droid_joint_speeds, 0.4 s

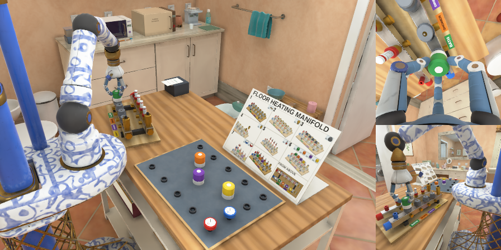R joints -53 37 2 86 0 57 -57, 362 427 142, -2 0 -100, -36 93 1, 38, tips 0 -27 146, 24 14 146, -23 13 146. Torso joints 592. Base. Camera -97 -944 801, 47 71 -52, 84 -54 1

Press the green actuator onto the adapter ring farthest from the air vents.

[0.00, 0.02, 0.00, 0.00, 0.00, -0.02, 0.00, 0.84, 0.000, 0.005, -0.003, -0.009, -0.002, -0.005, 0.006, 0.000, -0.004, 0.000, 0.000, 0.000, 0.000]
